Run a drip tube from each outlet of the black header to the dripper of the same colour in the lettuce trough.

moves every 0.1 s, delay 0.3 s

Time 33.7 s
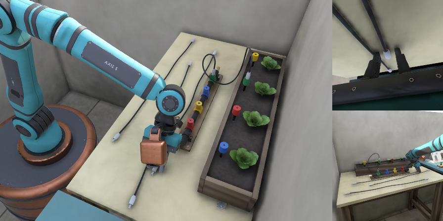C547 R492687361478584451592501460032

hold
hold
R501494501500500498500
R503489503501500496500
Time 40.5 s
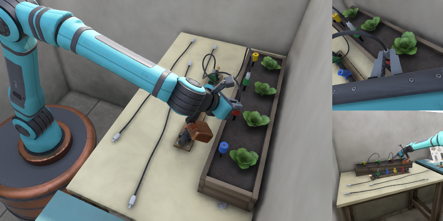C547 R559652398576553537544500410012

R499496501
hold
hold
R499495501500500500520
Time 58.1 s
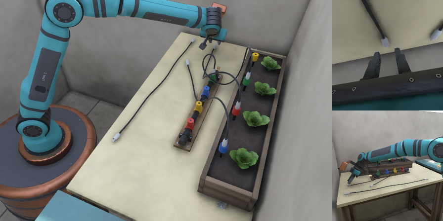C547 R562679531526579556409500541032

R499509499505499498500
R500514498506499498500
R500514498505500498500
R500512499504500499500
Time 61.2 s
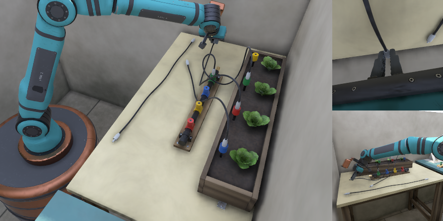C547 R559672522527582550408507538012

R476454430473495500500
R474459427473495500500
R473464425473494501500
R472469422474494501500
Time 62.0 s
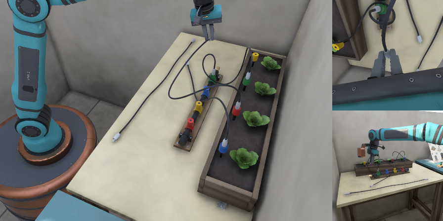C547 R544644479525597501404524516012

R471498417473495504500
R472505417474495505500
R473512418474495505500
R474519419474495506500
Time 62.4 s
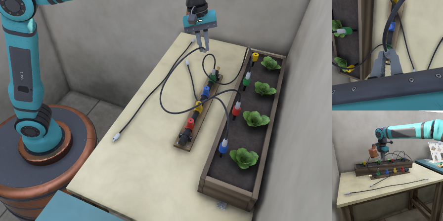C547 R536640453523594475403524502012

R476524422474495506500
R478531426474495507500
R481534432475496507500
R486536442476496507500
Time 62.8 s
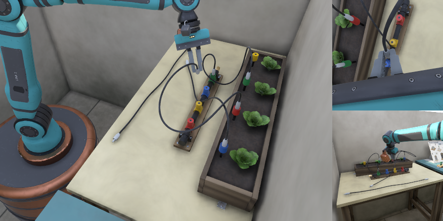C547 R526645423519583447402516490012

R490533455479497507500
R494527469484498505500
R497520481490499504500
R498511490495499502500
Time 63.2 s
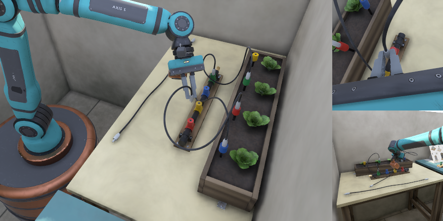C547 R521655403517567428402505482012

hold
R499501498
hold
hold
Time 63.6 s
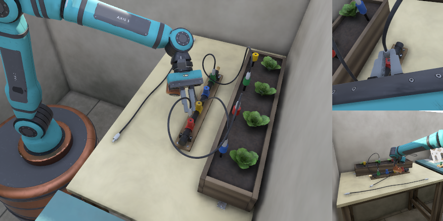C547 R521661398515561422402500481012

hold
hold
hold
R499500501
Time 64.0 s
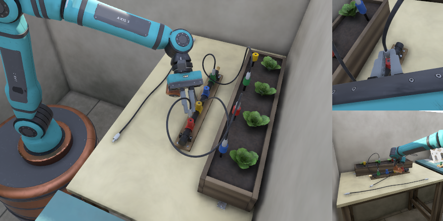C547 R521661398515561422402500481012

hold
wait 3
R502503500
R504508501
R504511501
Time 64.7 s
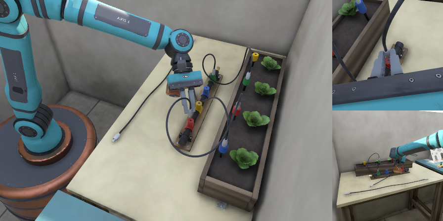C547 R521661398515561422402500481012

R502511501499500500500
R499509500
R499509500
R499509500
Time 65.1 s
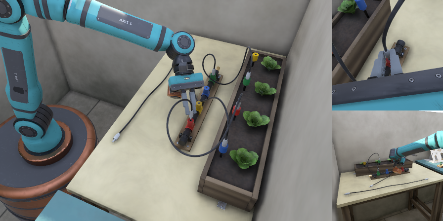C547 R522664399515561422402500481012

R499510500
R499513499502500500500
R499516499503500501500
R499517499504500501500
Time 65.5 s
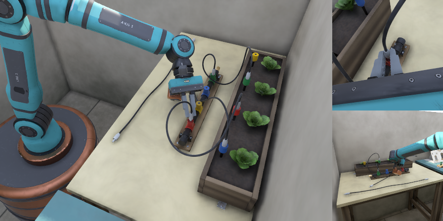C547 R522667399515560421402500481012

R500518499505500502500
hold
hold
hold
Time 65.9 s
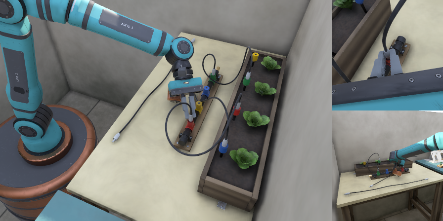C547 R522669399516560422402501481012

hold
R499507499502500501500
R499501499501500500500
R499498499
R499495500500500500500
hold
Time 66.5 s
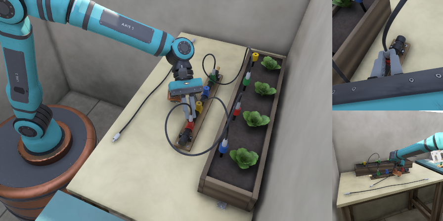C547 R522669399515560422402500481012

R499495500
hold
hold
R498498500500500500500
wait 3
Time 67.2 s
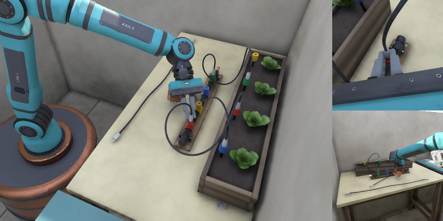C547 R522669399515561422402500481012

R499499500500500500500
hold
hold
hold
R499499500500500500520
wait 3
R499498501
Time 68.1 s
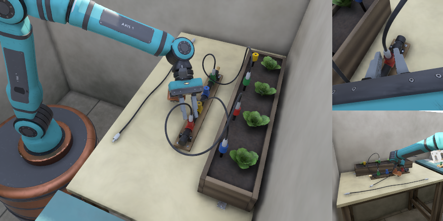C547 R522669399515561422402500481032

R497494506501500499500
R495489516504500499500
R491487533511501499500
R488487551519502499500
R487489567527503498500
R488492578533503498500
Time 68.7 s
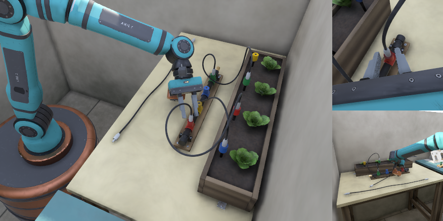C547 R522668401515562423402501481032

R490494584536503498500
R493496587537504499500
R496498589538504500500
R498498590538505500500
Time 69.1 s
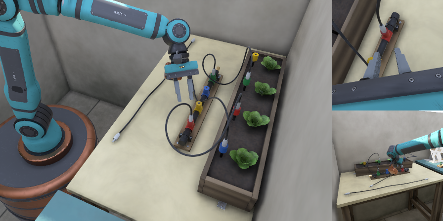C547 R518664420515579440401507484032

R501500590538505501500
R504502589538505502500
R509505588538505502500
R514509586538505503500
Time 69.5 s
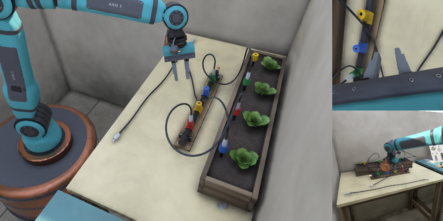C547 R517664448514596476401513493032

R519515581538505503500
R522522572538504504500
R520528555536504504500
R516530538532504504500
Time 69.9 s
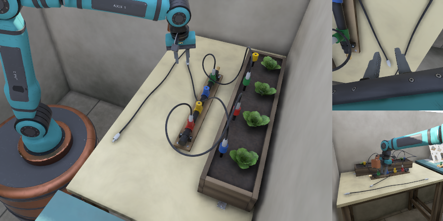C547 R519666476512598515401511504032

R509526521523503503500
R503519510515502502500
R499511504
hold
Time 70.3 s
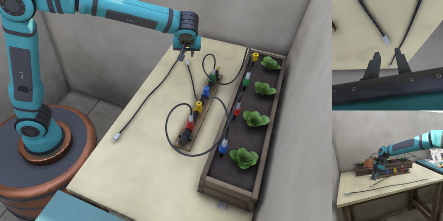C547 R526675498509583554401503512032

hold
hold
hold
R499504500501500500500
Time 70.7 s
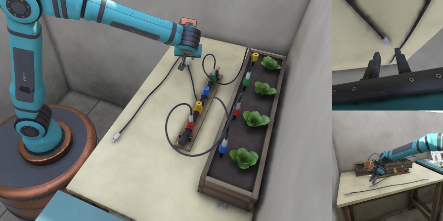C547 R527679500508578562401500513032

R499510500503500499500
R499514500
R500515500
R499513500501500500500
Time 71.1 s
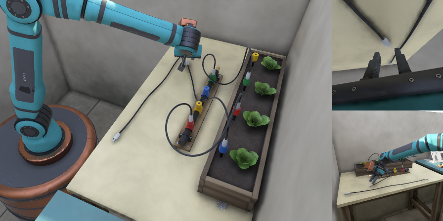C547 R527680500508578562401500513032

R499510500
R499506499
R499503499
hold
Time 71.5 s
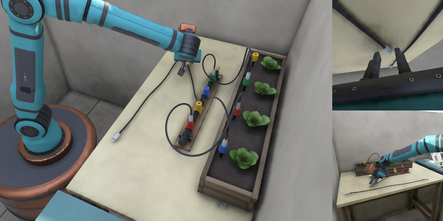C547 R527685500509576564401500513032

hold
R499499500500500500468
hold
hold
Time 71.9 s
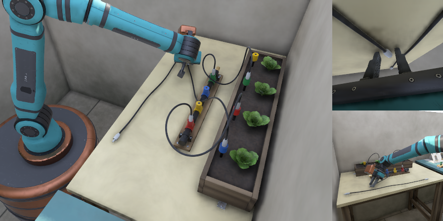C547 R527687500509576564401500514032

hold
hold
hold
R499494498499500499500
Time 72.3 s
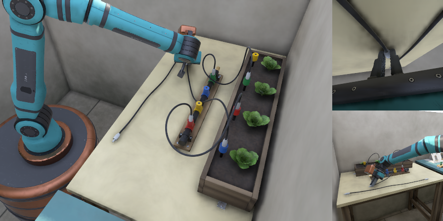C547 R527687500509576564401500514012

R498488497497499498500
R494478493492498495500
R490470489485496491500
R485463483478494488500
R481460478473492486500
R480460471471491486500
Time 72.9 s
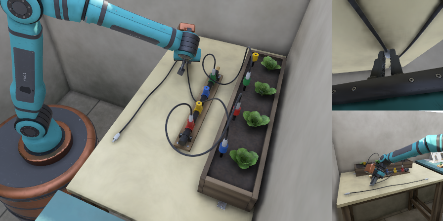C547 R526683499510579560401503512012

R482462464469491486500
R488465457469490487500
R495469452468490488500
R504473448467490490500
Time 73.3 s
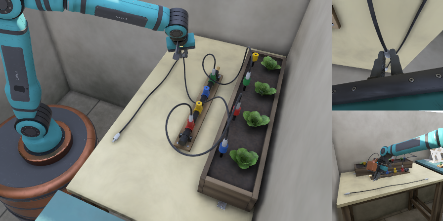C547 R521671491519591537402520500012

R511478445467490491500
R517483445467490492500
R522487445466490493500
R526492446466491494500
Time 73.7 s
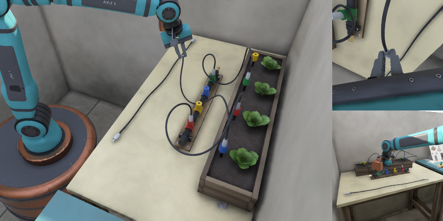C547 R520661474530595502407529477012

R529495448465491494500
R530499450465492495500
R530502454466492496500
R527506460468493498500
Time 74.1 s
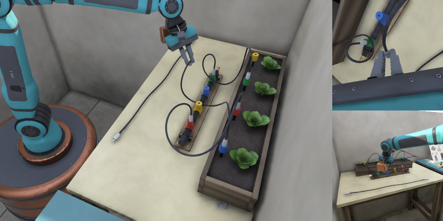C547 R527658459537589475412524459012

R522507468471494499500
R515508477478496499500
R509507485485497499500
hold
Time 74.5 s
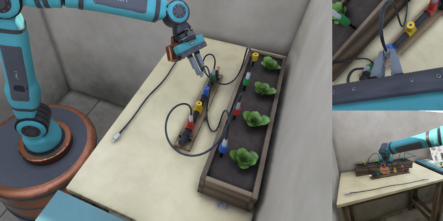C547 R536659444544573448417510445012

hold
hold
hold
hold
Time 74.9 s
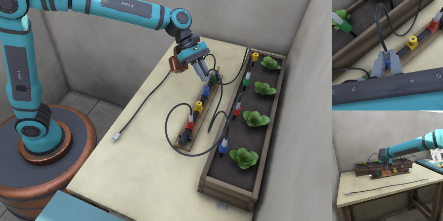C547 R539661439546563438419501441012

hold
R501503501
R502508502
R503510502
R501510500
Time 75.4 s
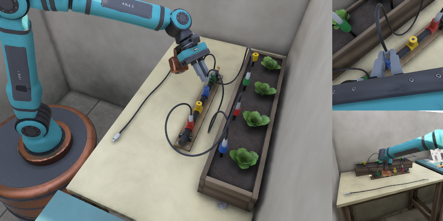C547 R539661439546563438419500441012

R500509500
R499508499
R499509499
R499510499
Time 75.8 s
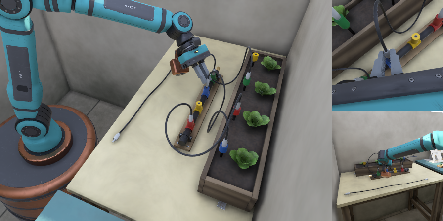C547 R540665440546563438419500441012

R499514499501500501500
R500517499502500502500
R500518499503500503500
R500519498
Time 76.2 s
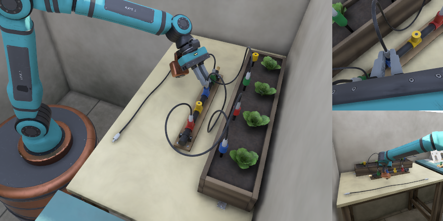C547 R540667440546563437419501441012

hold
R499514498503500503500
hold
hold
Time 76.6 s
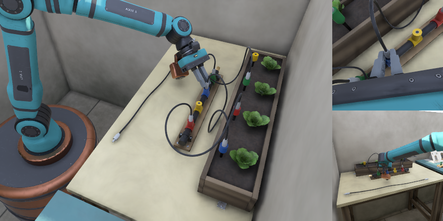C547 R540669440546563438419501441012

hold
R499508499502501502500
R499502499501501501500
R499499499
R499496499500500501500
R499496499500500500500
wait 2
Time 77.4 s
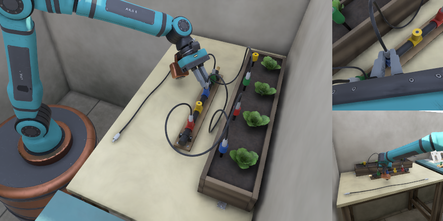C547 R540669440546563437419500441012

hold
R498498499500500500500
hold
hold
hold
R499498499500500500500
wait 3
R499498499500500500520
hold
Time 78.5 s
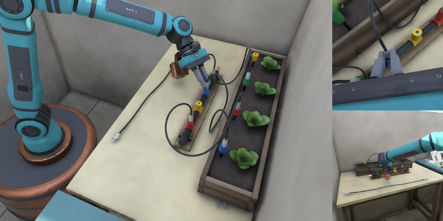C547 R540669440546564438419500441012

hold
hold
hold
R496497502
R492493506501501499500
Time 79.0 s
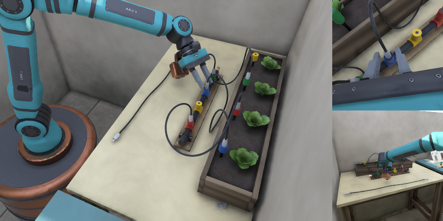C547 R540668440546564438419500441032

R484491518507503498500
R476492533514505496500
R470495548522507496500
R468500560528509495500
R471504569532511496500
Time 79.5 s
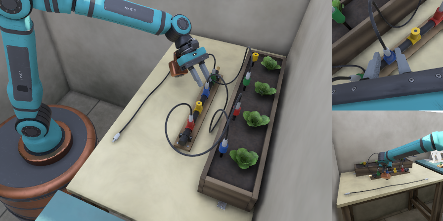C547 R539667442545565439419502442032

R474506574534513496500
R479508577535514498500
R483508578535514499500
R488508579535515500500
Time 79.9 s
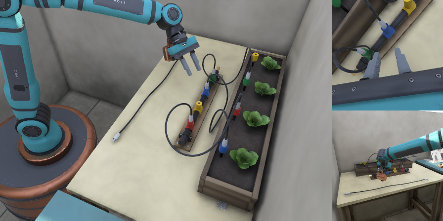C547 R529667460544577454414521453032

R493508580534515501500
R498508580534516503500
R503508580534516505500
R509506579534516506500
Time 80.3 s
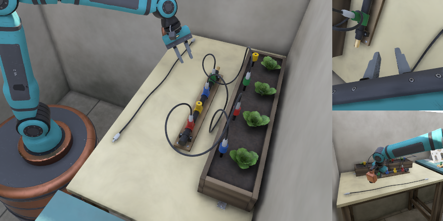C547 R523670488540590482409537482032

R514506579533516507500
R520505576533515508500
R524506573533515509500
R526507564531515510500
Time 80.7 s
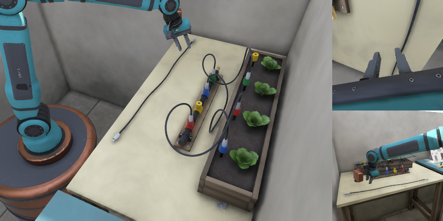C547 R524673511536593506407535509032

R524510553529514511500
R519511539523511509500
R512510525516507506500
R506507514510504504500
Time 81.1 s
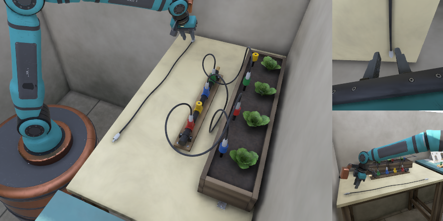C547 R531675534530590533408518535032

hold
hold
hold
hold
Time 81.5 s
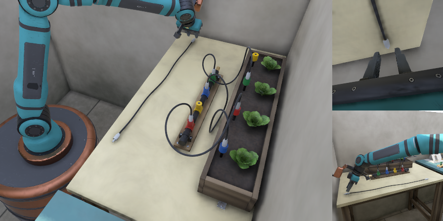C547 R536679545526584548411502546032

R499504500500499499500
R499510500
R499514500
R499515500
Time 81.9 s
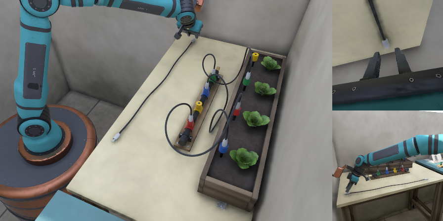C547 R537680545526583549412500547032

R499512500
R499509499
R499505499
R499503499
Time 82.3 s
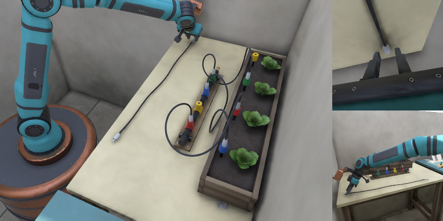C547 R537684546526583550411500546032

hold
hold
hold
R499498500501500499468
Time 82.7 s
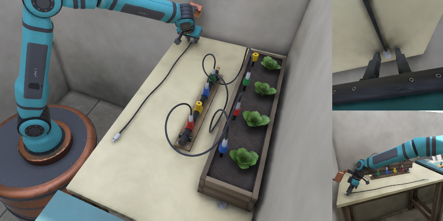C547 R537687546526583550411500546032

hold
hold
R499498499500500500500
hold
